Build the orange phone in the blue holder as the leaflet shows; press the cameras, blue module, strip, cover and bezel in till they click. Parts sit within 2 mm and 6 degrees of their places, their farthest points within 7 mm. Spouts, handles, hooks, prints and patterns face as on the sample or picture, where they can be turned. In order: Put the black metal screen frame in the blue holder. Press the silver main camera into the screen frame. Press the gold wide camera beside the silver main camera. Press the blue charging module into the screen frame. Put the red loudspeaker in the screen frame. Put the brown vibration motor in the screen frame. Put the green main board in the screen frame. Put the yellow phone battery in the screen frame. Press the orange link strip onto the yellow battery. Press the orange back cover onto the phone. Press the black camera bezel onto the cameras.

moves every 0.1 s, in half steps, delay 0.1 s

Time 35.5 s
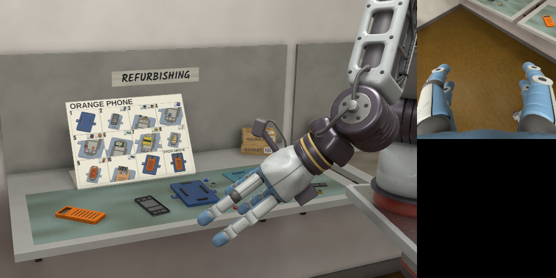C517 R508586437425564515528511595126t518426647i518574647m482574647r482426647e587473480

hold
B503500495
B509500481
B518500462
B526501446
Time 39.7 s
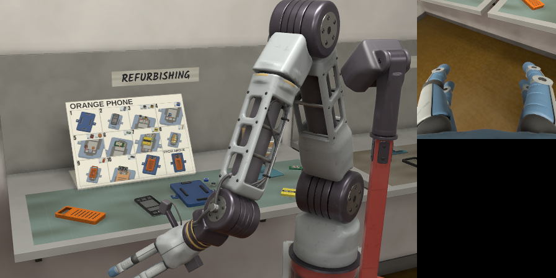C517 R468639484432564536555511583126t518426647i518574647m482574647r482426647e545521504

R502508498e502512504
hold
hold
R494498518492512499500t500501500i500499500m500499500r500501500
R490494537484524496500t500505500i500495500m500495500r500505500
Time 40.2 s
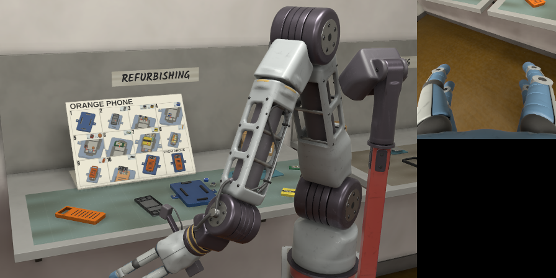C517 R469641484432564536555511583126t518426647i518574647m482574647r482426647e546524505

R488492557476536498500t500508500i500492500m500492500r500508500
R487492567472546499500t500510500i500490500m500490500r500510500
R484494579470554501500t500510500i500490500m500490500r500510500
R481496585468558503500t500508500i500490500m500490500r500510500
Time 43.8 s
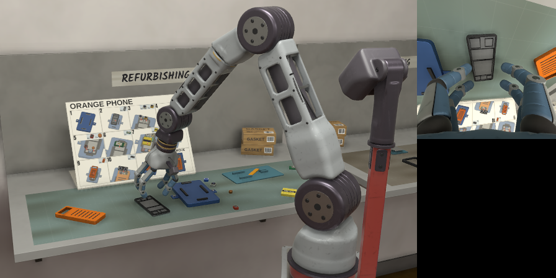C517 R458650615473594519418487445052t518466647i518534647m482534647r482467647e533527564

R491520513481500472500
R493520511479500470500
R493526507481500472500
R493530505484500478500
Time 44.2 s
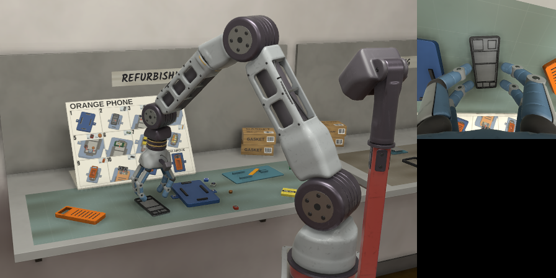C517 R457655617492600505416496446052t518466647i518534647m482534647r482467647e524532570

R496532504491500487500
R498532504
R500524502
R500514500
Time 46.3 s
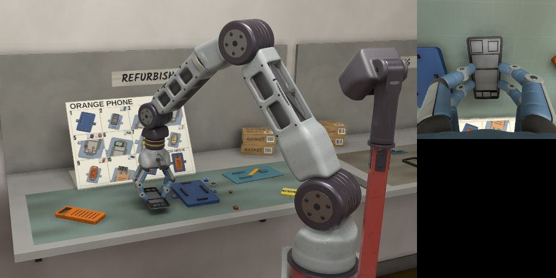C517 R458654619494600504408496462040t518473646i518529646m482529646r482469647e522535573

R524476519504564519500
R526482517502568518500
R524486517500570518500
R524488519498570518500
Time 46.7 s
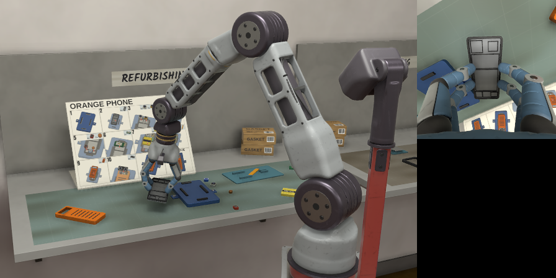C517 R463650622485598512401485507040t518473646i518529646m482529646r482469647e530530570

R524488519494570518500
R524490519492570515500
R524492519491570513500
R524494519489570511500
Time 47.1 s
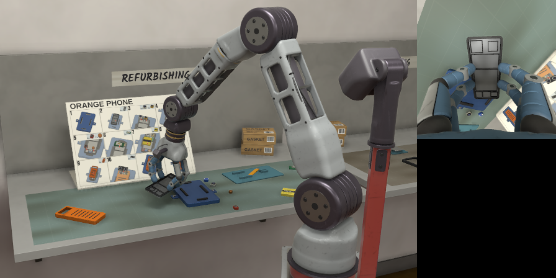C517 R468647627481597517419475554040t518473646i518529646m482529646r482469647e535527568

R524496519487570511500
R524498521487570511500
R524498519489570511500
R524498519489570511500
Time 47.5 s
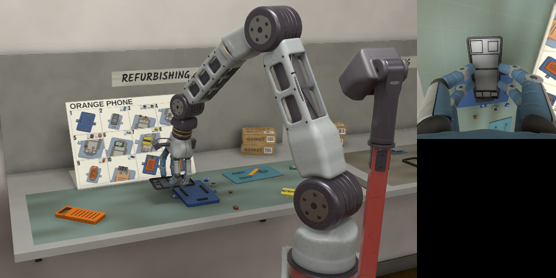C517 R473647630482597517457477587040t518473646i518529646m482529646r482469647e537527569

R524498519489570511500
R522502520487570511500
R522504520487570511500
R524504521485570509500
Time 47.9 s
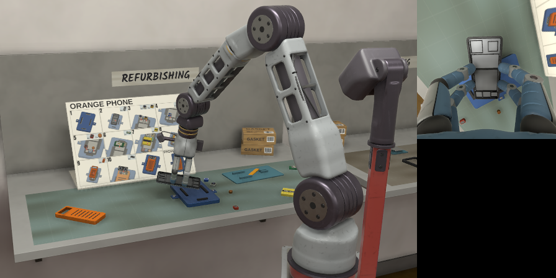C517 R478647634484597517507483598040t518473646i518529646m482529646r482469647e539526570

R524504519485570505500
R522506520484570502500
R522510518482570500500
R522512520480568496500
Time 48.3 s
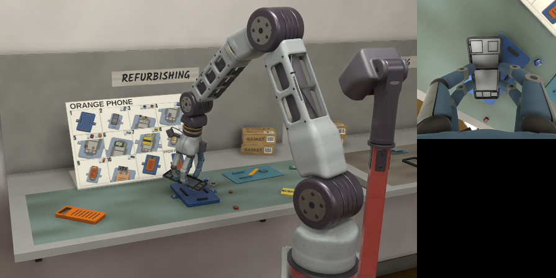C517 R482648638488598514554495584040t518473646i518529646m482529646r482469647e539527573

R520514518480566494500
R516518518483560492500
R517520516487550493500
R511524511491536493500
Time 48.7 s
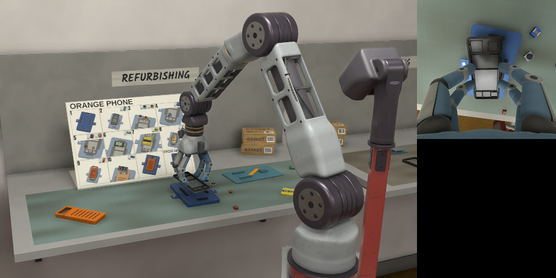C517 R487651642497600504585500552040t518473646i518529646m482529646r482469647e537531579

R507524507492524495500
R504516502496512498500
hold
hold
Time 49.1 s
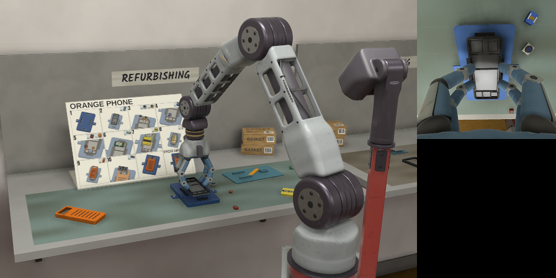C517 R488655643500600500592500539040t518473646i518529646m482529646r482469647e534534584

hold
R500500498498500502500
R502502496
R502504498498502502500
hold
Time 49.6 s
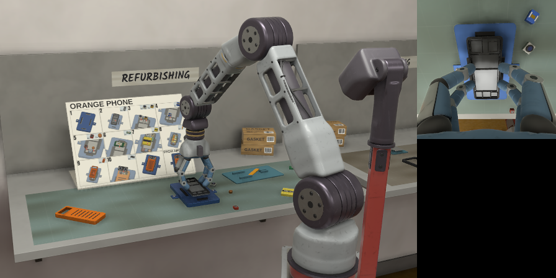C517 R489655642499600499592501539040t518473646i518529646m482529646r482469647e535534584

R500504500
R500506500
R500508500
R500508500
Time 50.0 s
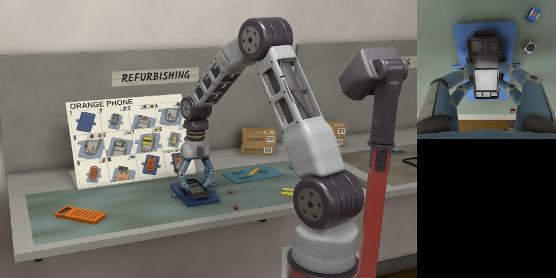C517 R489656642499600499592501538040t518473646i518529646m482529646r482469647e534534585

R500506500
R500506500
R500504498
R500504498
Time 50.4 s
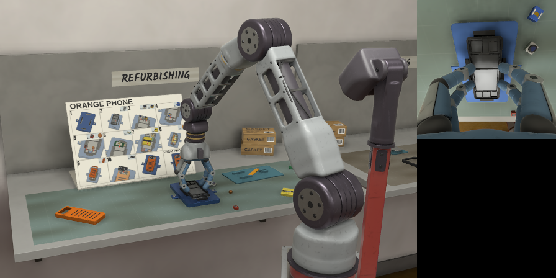C517 R488658642499600499592501538040t518473646i518529646m482529646r482469647e534535585

R500502500
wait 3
Rt500507499i500487497m500486497r500517496
R500498500t500501500i500494499m500494499r500509498
Rt500494500i500503500m500503500r500500499
R500496500t500492501i500506501m500506501r500496500
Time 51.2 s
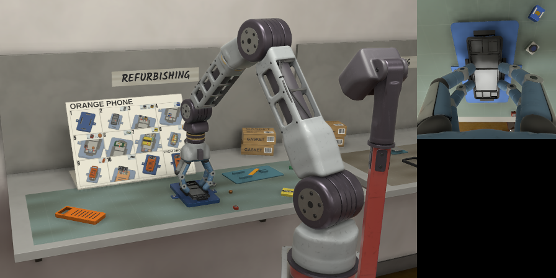C517 R489658642499600499592501538040t518473646i518529646m482529646r482469647e534535585

R500492500t500492501i500507501
R500484500i500504500m500504500
R500476500t500499500
R500472500
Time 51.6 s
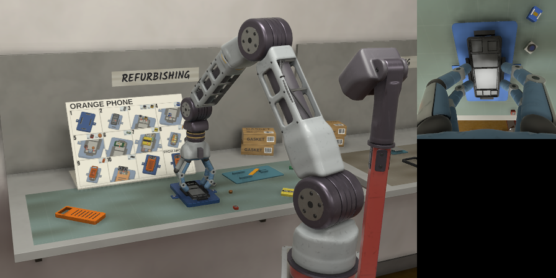C517 R489656642499600499592501538054t518465647i518535647m482534647r482465647e534534585

R500472500
R500474500
hold
R500494500
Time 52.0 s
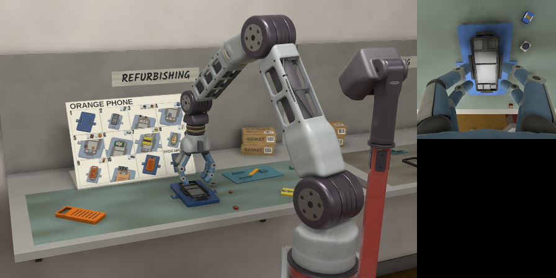C517 R489651642499600499592501538054t518465647i518535646m482535647r482465647e536532582

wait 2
Rt500498501i500502501m500502501r500498501
Rt500489503i500512503m500511503r500489503
Rt500475503i500525503m500525503r500475502
Rt500470500i500533500m500533500r500468499
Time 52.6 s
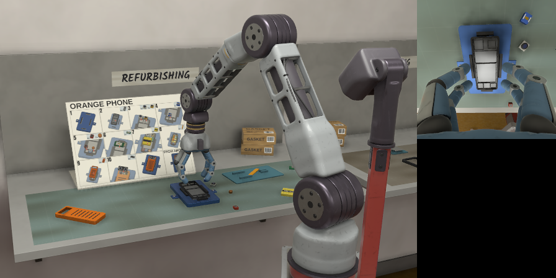C517 R489650642499600499592501538061t518461648i518539648m482539648r482461648e536532582

Rt500475497i500527497m500527497r500473497
Rt500486497
Rt500493498
hold
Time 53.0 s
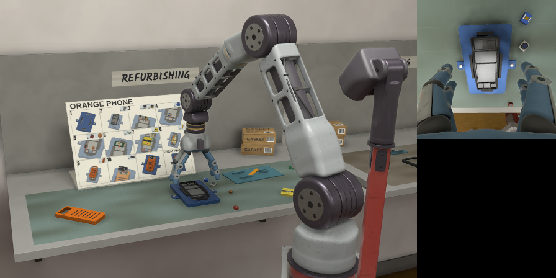C517 R489650642499600499592501538126t518429648i518572647m482572648r482428647e536532582

hold
R502496502502496502500t500509500i500497500m500497500r500503500
R506492505506492505500t500513500i500493500m500494500r500506500
R510492505510490505500t500511500i500491500m500491500r500509500
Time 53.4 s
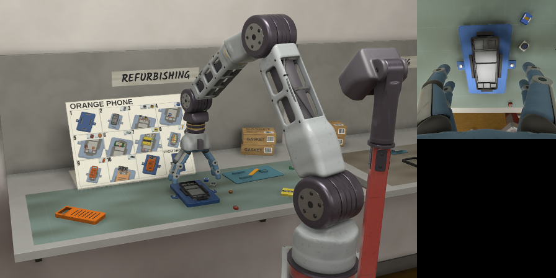C517 R489650642499600499592502539126t518428647i518573647m482573647r482427647e537532582

R509494507510490505500t500507499i500490499m500490499r500510499
R511496507510488505500t500505499i500490499m500490499r500510499
R511498507510486505500t500505500i500490500m500490500r500510500
R511498507510484505500t500505500i500490500m500490500r500510500
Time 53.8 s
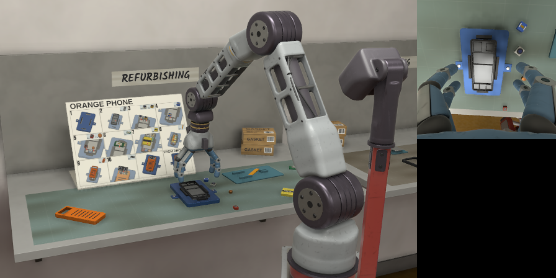C517 R491648644495600505589502546102t518442646i518560646m482560647r482440647e540530579

R513498509508484503500t500505500i500489500m500489500r500511500
R513498511508484501500t500506500i500489498m500489498r500511498
R513502509506484501500t500507500i500489493m500489493r500511493
R513500509506484501500t500508500i500489489m500489489r500511489
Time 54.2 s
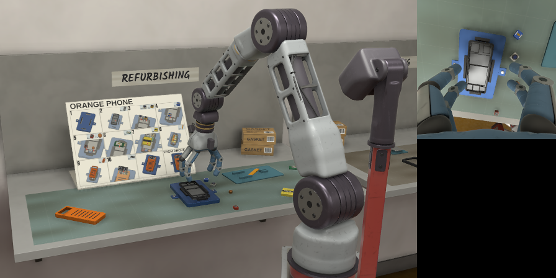C517 R493648646492599510584502555085t518447646i518549646m482549646r482451647e542528578

R515500512504484498500t500508497i500489487m500489487r500511487
R513502511504482498500t500508493i500490491m500490491r500510491
R513502511502482498500t500508490i500490495m500490495r500510495
R513502509502484496500t500509487i500490498m500490498r500510498
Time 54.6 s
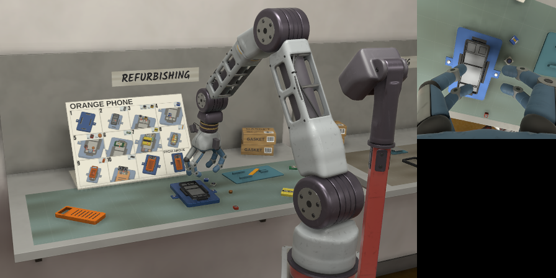C517 R496648648490599513575499566057t518459643i518532632m482532632r482468633e543528578

R515502512502484496500t500510491i500494499m500494499r500506499
R513504511502482496500t500509495i500495500m500495500r500506500
R515504512502482498500t500507499i500496500m500496500r500504500
R513504511502482496500t500505500
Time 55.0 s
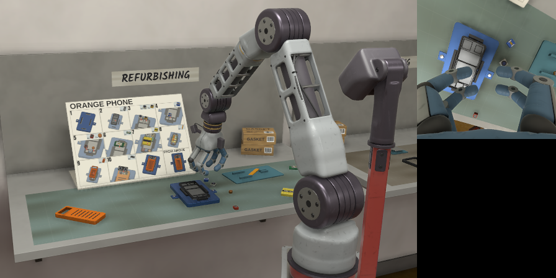C517 R499649650491599513567496574036t518471631i518523631m482523631r482477631e544528579

R515502512502484496500t500505500
R513504509502484496500t500502500
R513504509502484498500t500503498i500496498m500496498r500504498
R513506511502482496500t500501500i500499500m500499500r500501500
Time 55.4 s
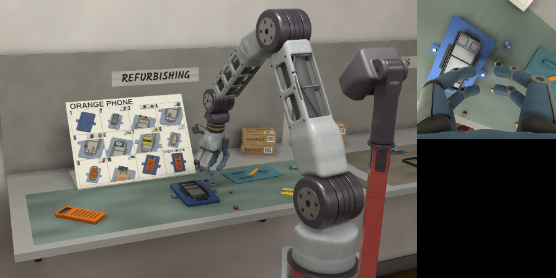C517 R502649653491599513557494582027t518477631i518520631m482520631r482480631e545529581

R515506512502482496500t500501500m500499500r500501500
R513506511502482496500t500502501i500502501m500502501r500498501
R513506511500484496500
R513508511502484496500i500501500m500501500r500499500
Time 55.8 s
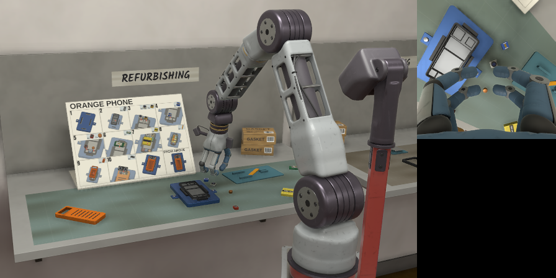C517 R504651655492599514546491588024t518479631i518519630m482518630r482482630e546529582

R515508512502484498500
R513510509504484498500
R513512509504484498500
R509514507504486498500
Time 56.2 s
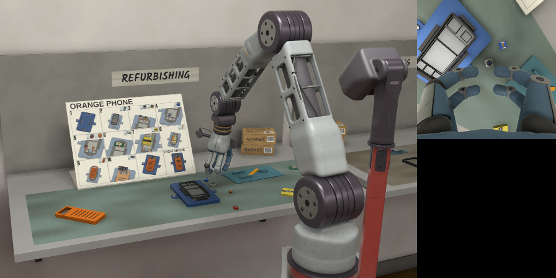C517 R507652657492599515535489593023t518480631i518520630m482519630r482481630e546530584

R509516507502488498500
R506514505
R504512502
R500506500502500500500
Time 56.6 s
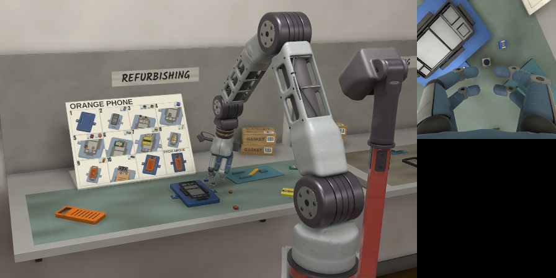C517 R509655659492598516527487595023t518480631i518520630m482519630r482481630e546531586

hold
hold
hold
R497508506490496495500
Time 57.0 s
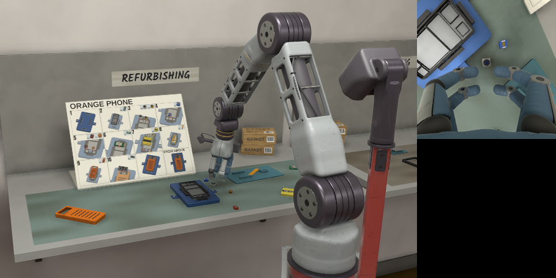C517 R509656659492598516527486595023t518480631i518520630m482519630r482481630e546531586

R497518510481494490500
R495528512475494487500
R497528508479496488500
R497532506487496493500
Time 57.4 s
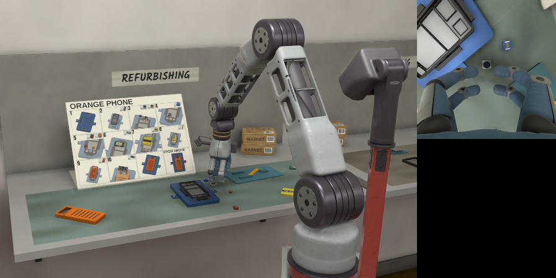C517 R508660660498600504523497597023t518480631i518520630m482519630r482481630e543535592

R500528502t500502500i500498500m500499500r500502500
R500520502500500500500t500501500i500499500r500501500
R500512500t500503498i500496498m500496498r500504498
Rt500502500i500498500m500498500r500502500
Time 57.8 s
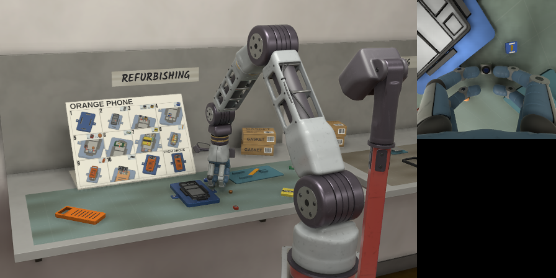C517 R508665660500600500522500598021t518482631i518519630m482519630r482482630e541540597

R500502500t500501499i500497499m500498499r500503499
Rt500499501i500500501m500500501r500500501
Rt500503501i500497501m500497501r500503501
Rt500504501i500496501m500496501r500504501
Rt500505500i500495500m500495500r500505500
